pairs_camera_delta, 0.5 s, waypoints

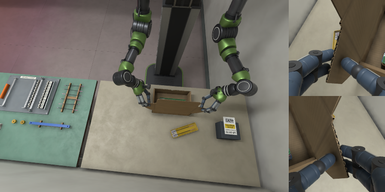R 21 44 826, 45 79 41, -45 60 -66, 5, tips 0 -11 146, 12 11 147, -12 11 147. L 352 73 811, -55 71 44, -26 -65 71, 10, tips 0 15 145, 12 -10 147, -12 -15 146. Base. Camera 995, -1 -35 -94

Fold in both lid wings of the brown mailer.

R: position x=+0 y=+0 z=-1 rotation rx=-0.7 ry=+0.1 rz=+0.2 grip=-4 thumb thumb_x=+0 thumb_y=+25 thumb_z=-14 index index_x=+0 index_y=-21 index_z=-10 middle middle_x=+0 middle_y=-22 middle_z=-11 | L: position x=+0 y=+0 z=+0 rotation rx=-0.2 ry=-0.1 rz=-0.3 grip=-6 thumb thumb_x=+0 thumb_y=-2 thumb_z=+0 index index_x=+0 index_y=+2 index_z=+0 middle middle_x=+0 middle_y=+7 middle_z=+0 | base forward=+0 left=+0 turn_left=+0.0
